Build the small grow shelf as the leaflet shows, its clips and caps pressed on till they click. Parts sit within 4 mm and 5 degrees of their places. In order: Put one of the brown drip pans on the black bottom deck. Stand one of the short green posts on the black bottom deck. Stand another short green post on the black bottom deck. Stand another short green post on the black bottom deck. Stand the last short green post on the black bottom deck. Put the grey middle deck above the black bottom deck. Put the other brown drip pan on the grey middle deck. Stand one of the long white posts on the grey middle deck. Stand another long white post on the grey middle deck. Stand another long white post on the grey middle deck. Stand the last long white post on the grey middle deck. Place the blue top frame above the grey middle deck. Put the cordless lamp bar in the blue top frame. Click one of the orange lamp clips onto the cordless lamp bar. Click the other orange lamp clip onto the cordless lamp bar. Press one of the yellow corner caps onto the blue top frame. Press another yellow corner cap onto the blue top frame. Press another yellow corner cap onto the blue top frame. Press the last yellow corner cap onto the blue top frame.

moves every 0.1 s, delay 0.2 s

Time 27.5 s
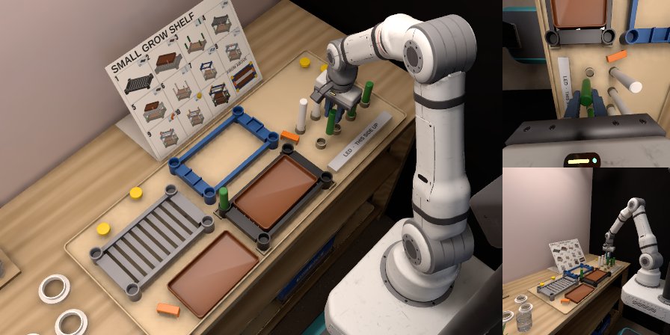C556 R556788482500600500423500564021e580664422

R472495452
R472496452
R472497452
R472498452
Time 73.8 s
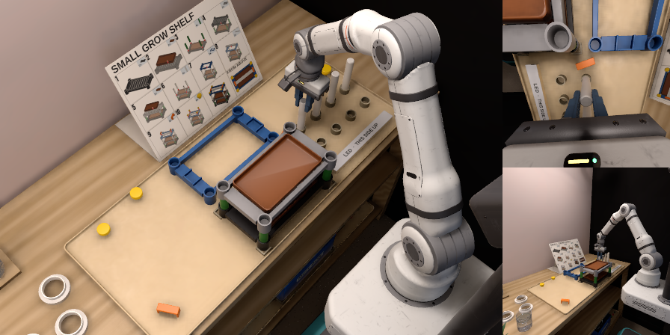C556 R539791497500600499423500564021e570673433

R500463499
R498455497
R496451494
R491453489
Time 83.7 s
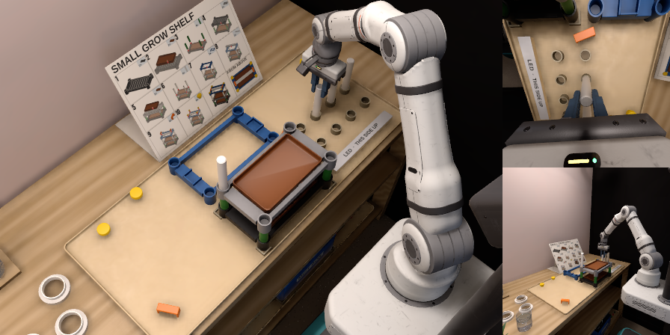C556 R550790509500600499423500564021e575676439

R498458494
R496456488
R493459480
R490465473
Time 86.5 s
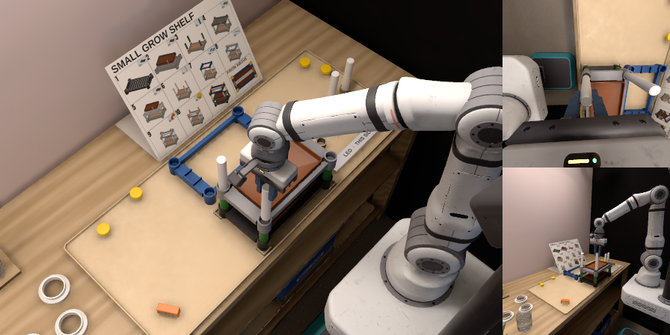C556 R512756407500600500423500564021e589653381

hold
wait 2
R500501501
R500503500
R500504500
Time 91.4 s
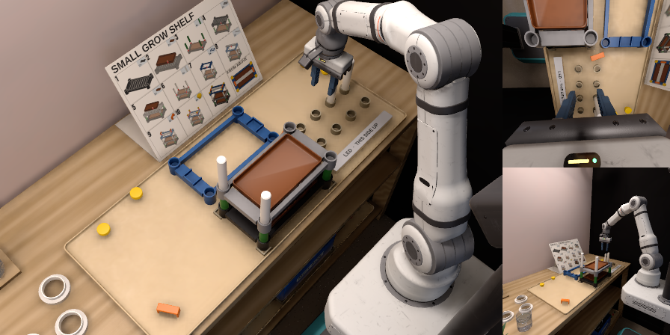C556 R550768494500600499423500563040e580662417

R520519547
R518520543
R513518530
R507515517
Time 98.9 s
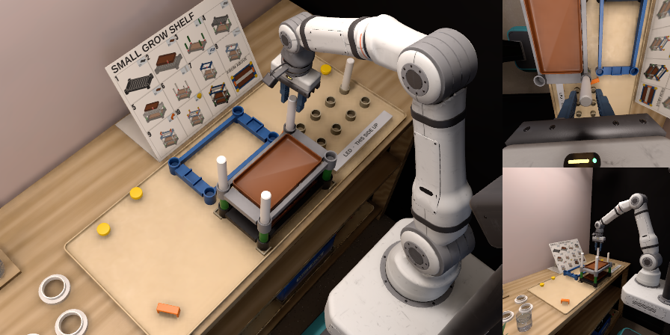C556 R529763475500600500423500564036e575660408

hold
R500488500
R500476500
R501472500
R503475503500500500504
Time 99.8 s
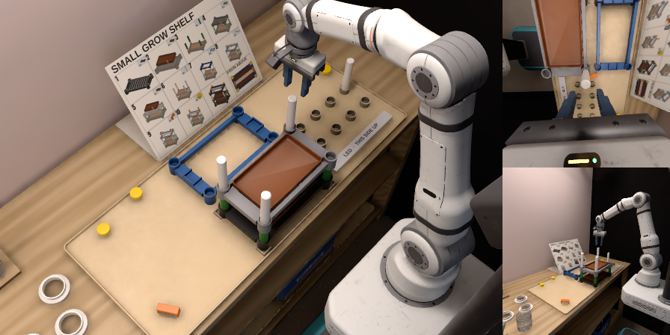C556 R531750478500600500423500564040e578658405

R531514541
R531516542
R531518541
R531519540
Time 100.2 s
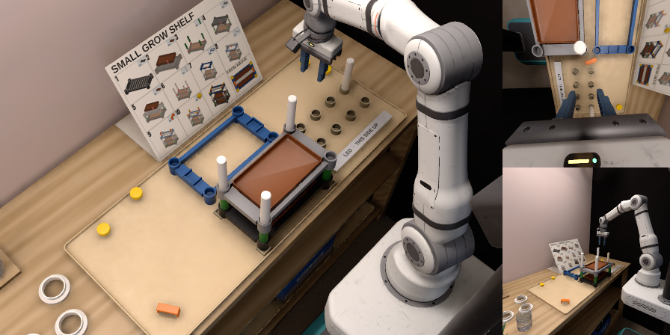C556 R543754493500600499423500564040e579661413

R531520540
R530521540
R530522540
R530523540
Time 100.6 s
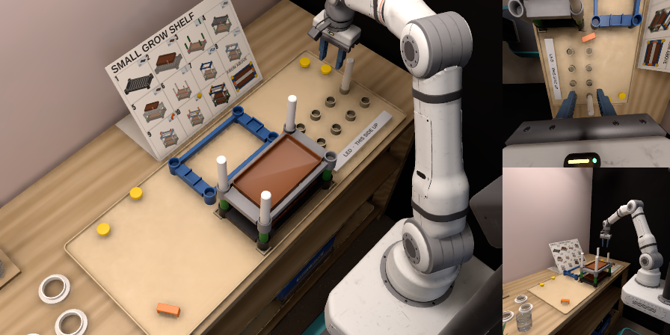C556 R556763511500600499423500564040e580667427

R529524538
R526525535
R519523525
R512519515
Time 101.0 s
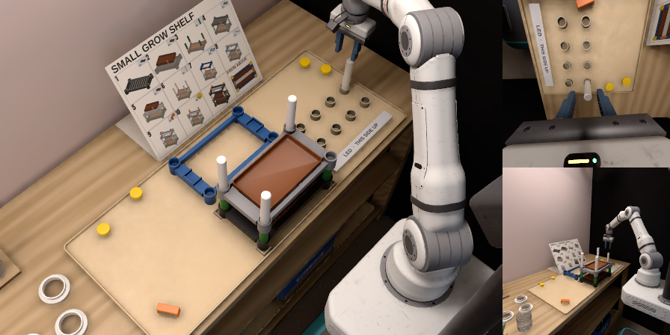C556 R569773528500600499423500564040e583677442

R505513507
R502508502
hold
R500500500
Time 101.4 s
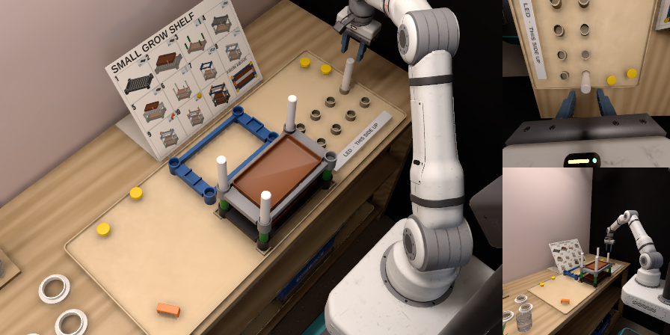C556 R574781534500600499423500564040e585684450

hold
hold
R500507499
R500514498
R500518499
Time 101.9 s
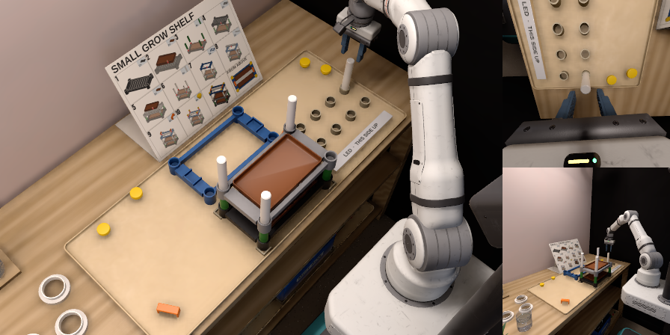C556 R574781534500600500423500564040e585684450

R500518500
R500516500
R500512500
hold
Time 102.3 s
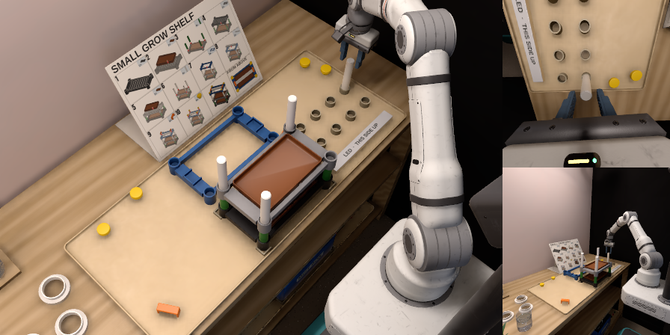C556 R574788534500600499423500564040e585686452

R500501499
hold
R500500500
R500500500500500500469
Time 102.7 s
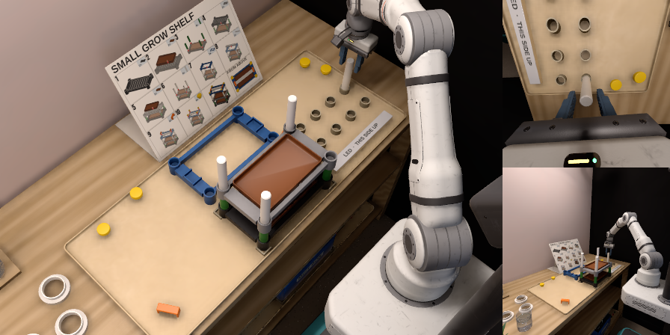C556 R574792534500600499423500564040e585687453

hold
hold
hold
hold
hold
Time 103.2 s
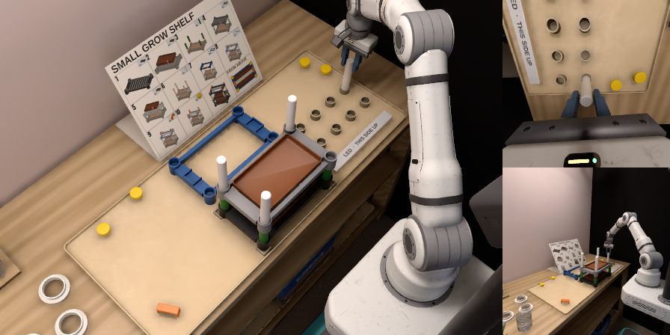C556 R574792534500600499423500564023e585687453

R500498500
R500491500
R500484500
R500478499
R499475496
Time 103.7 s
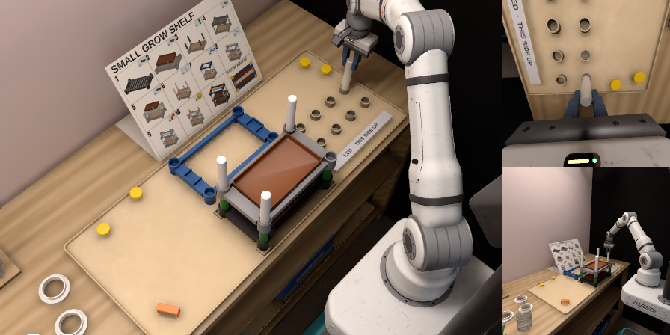C556 R574790534500600499423500564021e585687453

R496473485
R493471473
R491472462
R489474455
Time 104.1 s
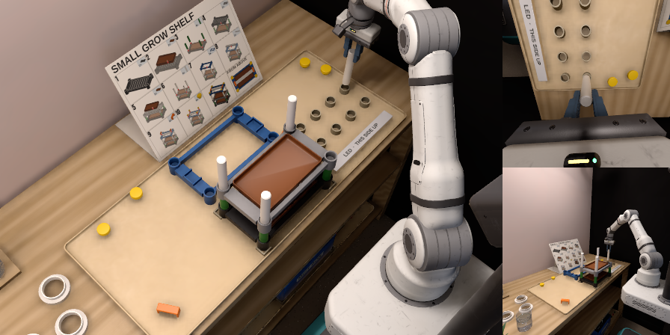C556 R573780531500600500423500564021e585681448

R489477452
R488478452
R488480451
R488481450
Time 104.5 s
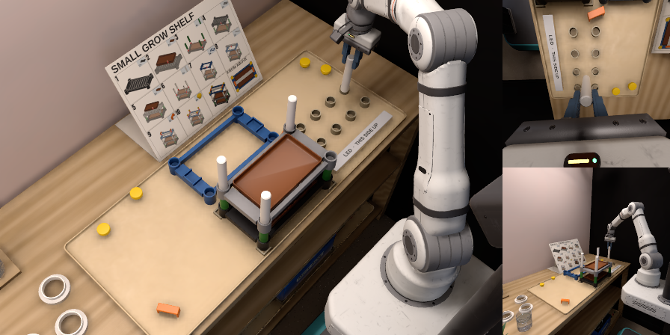C556 R568769512500600500423500564021e585668431

R488482450
R487483450
R487485449
R487486449
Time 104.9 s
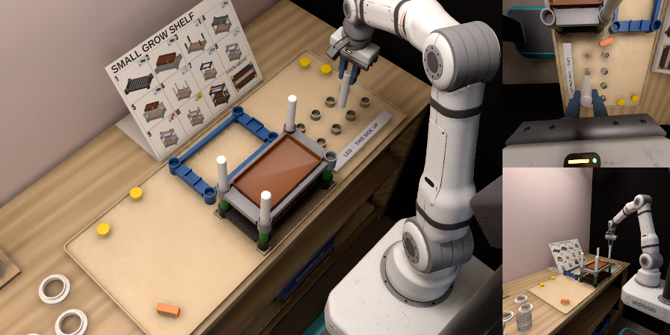C556 R563760491500600500423500564021e586659411

R487488449
R487491450
R489496454
R491501461
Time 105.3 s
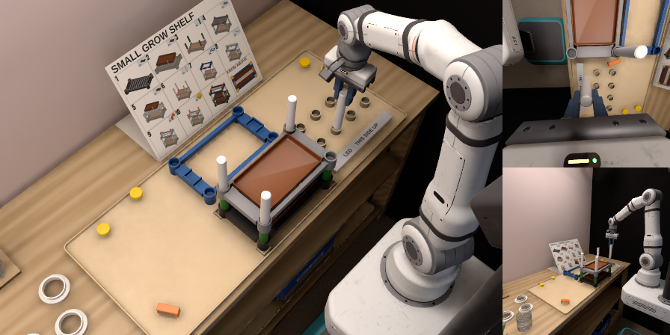C556 R557754469500600500423500564021e590654392

R494505476
R497507489
R498506497
R499505500
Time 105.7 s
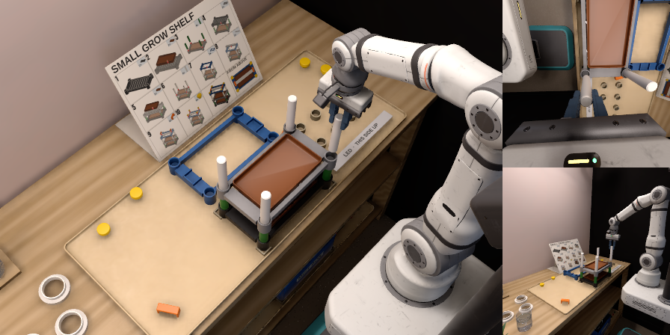C556 R554754452500600500423500564021e595653381

R500503500
hold
hold
hold
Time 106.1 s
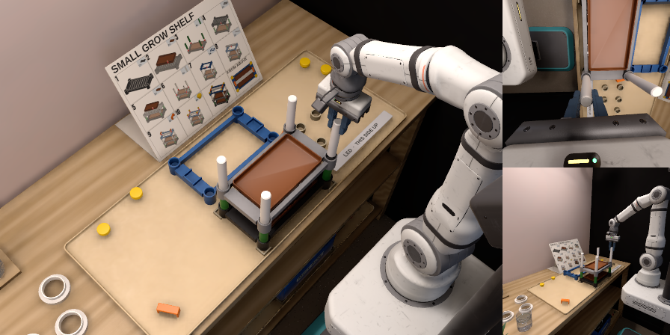C556 R553757452500600499423500564021e595653382

R500501500
R499502500
R499504500
R500505500
R500505500
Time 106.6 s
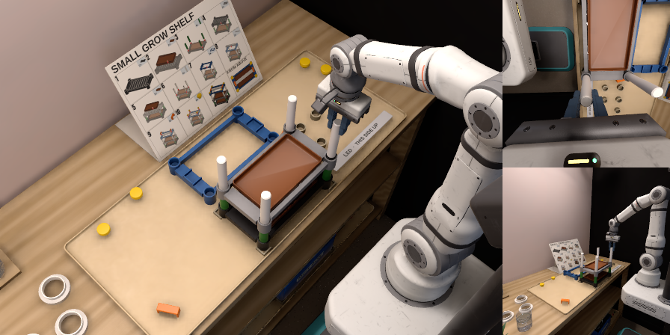C556 R553757451500600499423500564021e594653382

R500505500
R500505500
R500505500
R500505500
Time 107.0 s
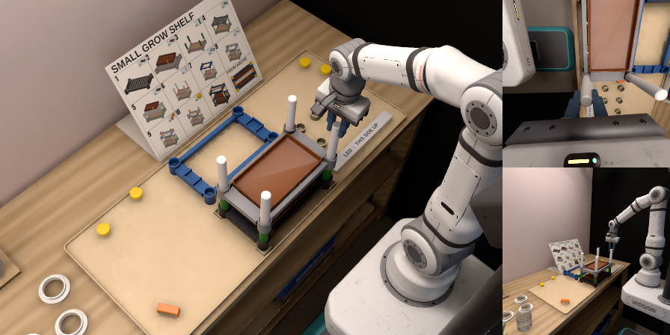C556 R553760451500600499423500564021e594653383

R500504500
R500504500
R500505499
hold
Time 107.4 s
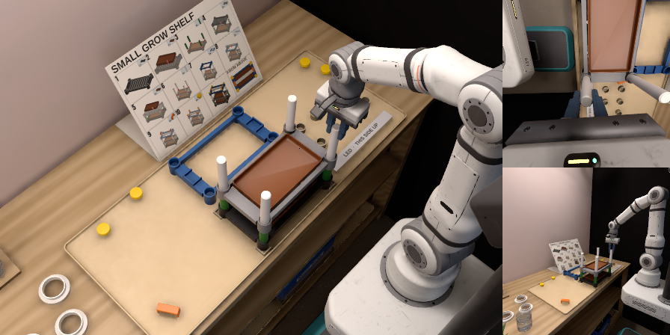C556 R553762451500600499423500564021e593653384

R500501500500500500515
hold
hold
hold
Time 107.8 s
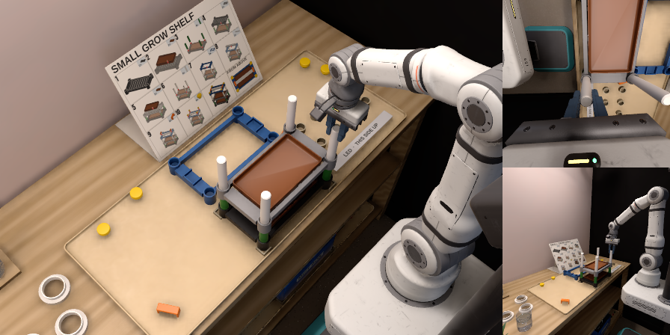C556 R553763451500600500423500564022e593653385

hold
hold
R500488500
R500475500
R499467500
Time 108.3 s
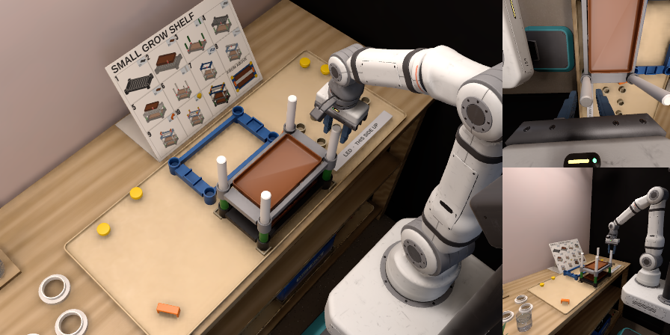C556 R553763451500600499423500564036e593653385

R495465502500500500494
R487472506
R480482509
R469493513
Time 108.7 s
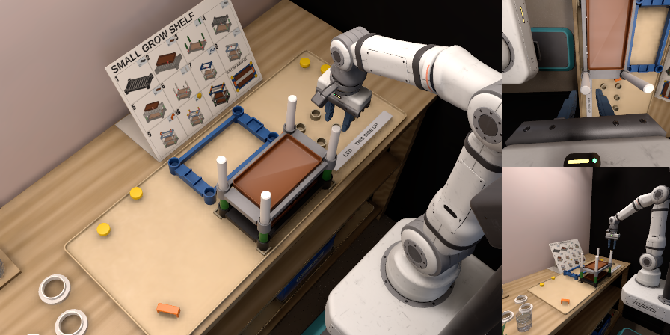C556 R552750452500600500423500564033e596653379

R460502517500501500500
R455511519
R454517519500501500500
R455522519500501501500
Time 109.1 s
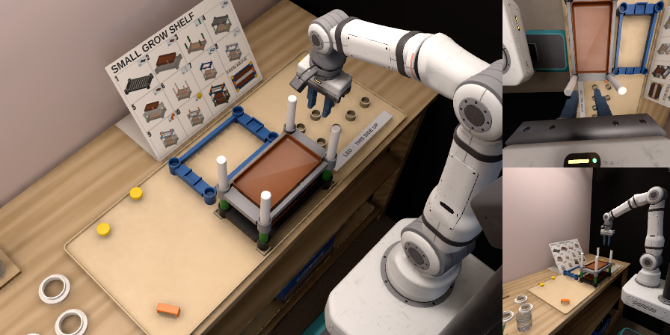C556 R539746457500600500423501564030e590654387

R455524519500501501500
R456526519500502501500
R457528518
R458530517
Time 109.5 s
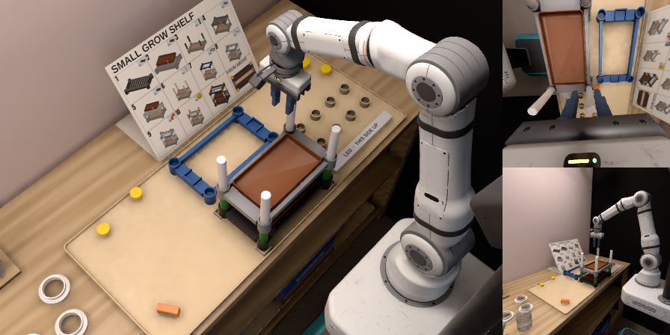C556 R519755466501600499424501566030e575658402

R459531517
R460532517501501500500
R461533517501502501500
R462535516
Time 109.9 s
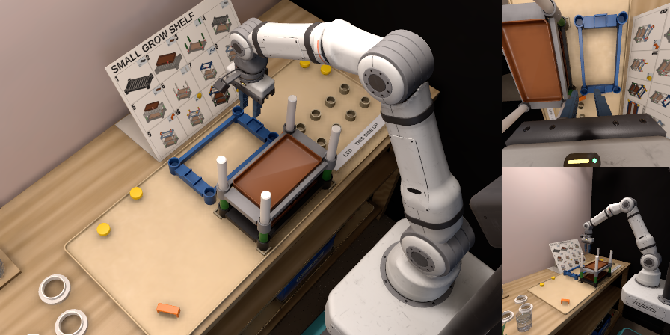C556 R501767473500600499425501567030e559667415

R464537515500501501500
R467539514
R471540513
R479538510
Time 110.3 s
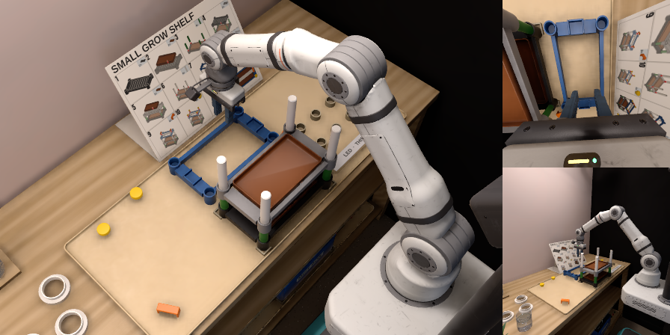C556 R484783480500600499427501568030e545681425

R486533506
R493523503
R498515501500501500500
R500507500
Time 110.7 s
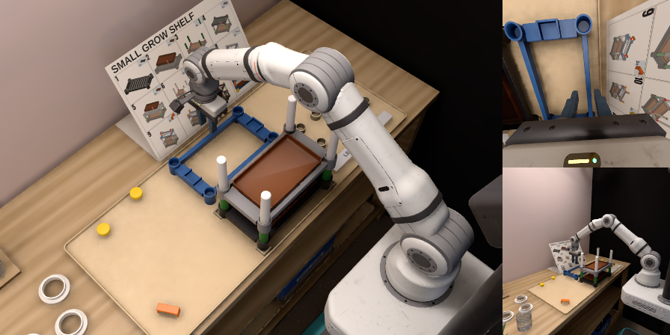C556 R474799485500600499427501568030e535694431

hold
hold
hold
hold
R501508501
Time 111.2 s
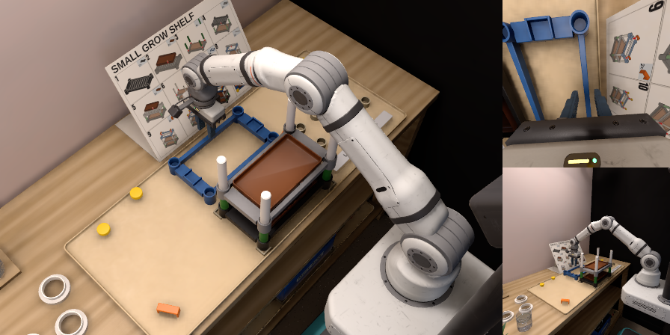C556 R474803485500600499428501569030e533697432

R501516501
R500521500500499500500
R500522499
R500518499
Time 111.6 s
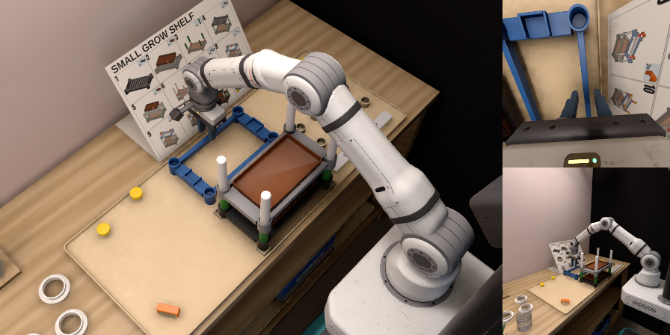C556 R474808485500600499428501569030e532698433

R500513500
R500506500
hold
hold
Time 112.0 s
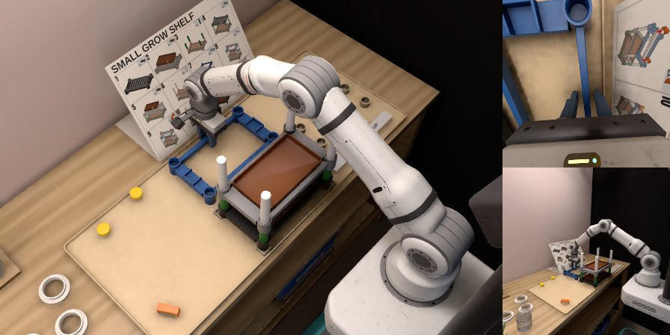C556 R474815485500600499427501568030e530703435

hold
hold
R501500500500500500470
hold
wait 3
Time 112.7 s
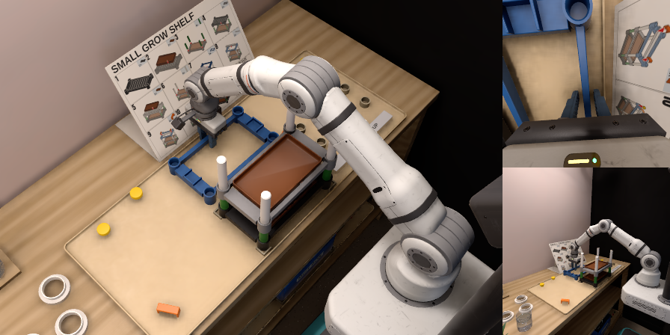C556 R474815485500600499427501568023e530703435

hold
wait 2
R500495500
R500487500
R500476500
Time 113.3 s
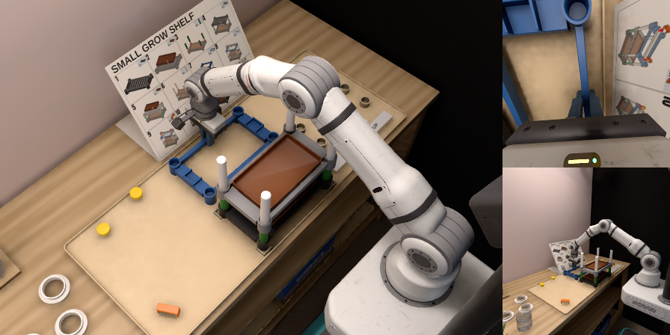C556 R474815485500600499427501568011e530703435

R500466500
R500457499
R501449499
R501445499
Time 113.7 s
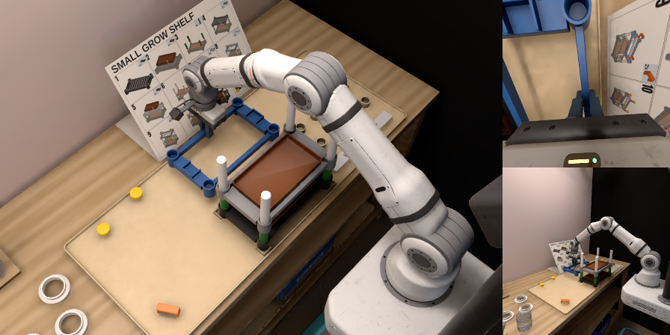C556 R474803485500600499427500568011e533698433

R502445499
R502446499
R502445498
R502445498
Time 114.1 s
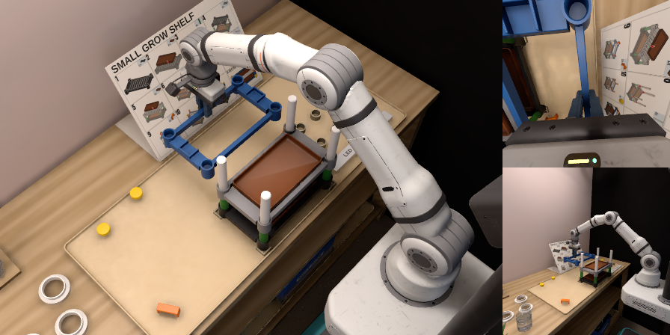C556 R474780485500600499427500568011e538688428

R503445497
R503446497
R504446496
R505446495
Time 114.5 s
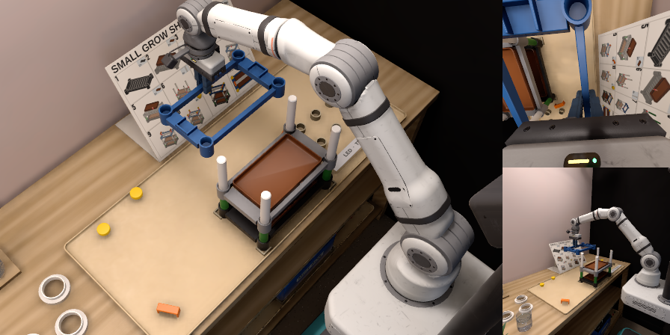C556 R475756484500600499427500568011e543681424

R506446495
R506446494
R507447493
R509448491
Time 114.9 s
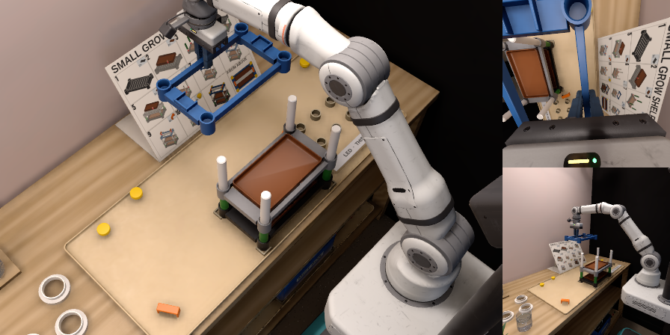C556 R477732482500600499427500568011e547677421

R511448490
R513449488
R515451486
R518454483
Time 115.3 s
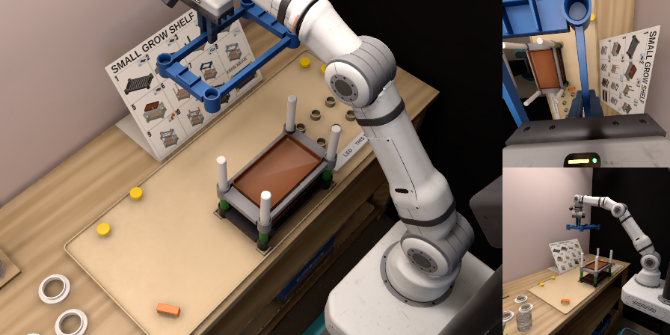C556 R482709478500600499427500568011e549675419

R521460479
R523471477
R525484476
R524499477
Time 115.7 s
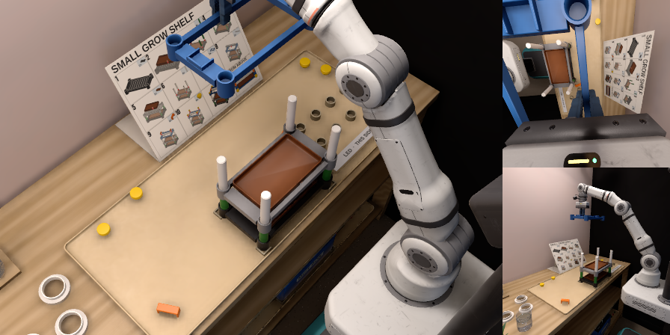C556 R490691470500600500427500568011e553671415

R523514478
R521528480
R519539482
R515546486
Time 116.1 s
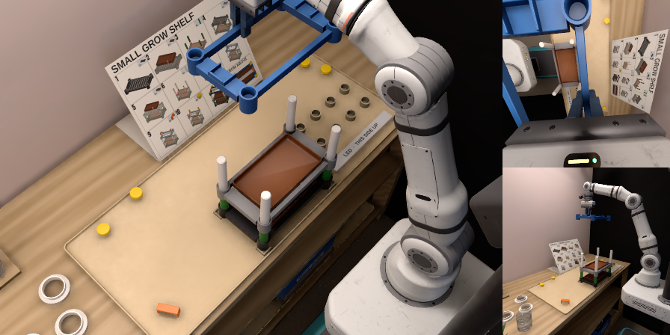C556 R500693460500600500427500568011e566661404

R511550489
R508551492
R506552494
R505552495
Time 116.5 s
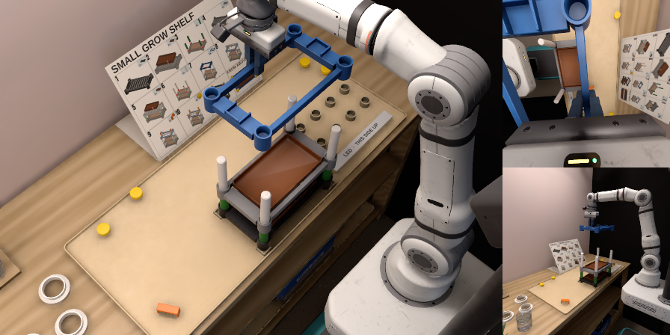C556 R506714454500600499427500568011e577656395

R503553497
R502549498
R501543499
R501533499
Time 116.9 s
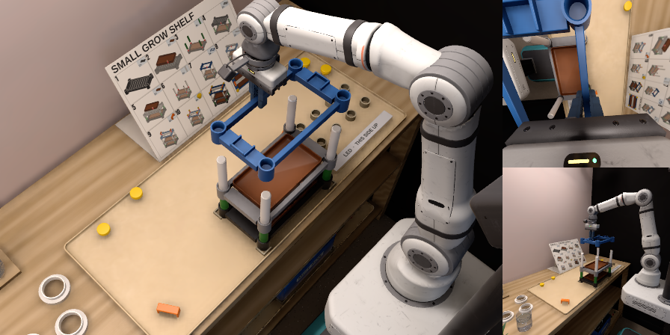C556 R508737452500600499427501568011e577656394

R501523499
R501513499
hold
R500500500
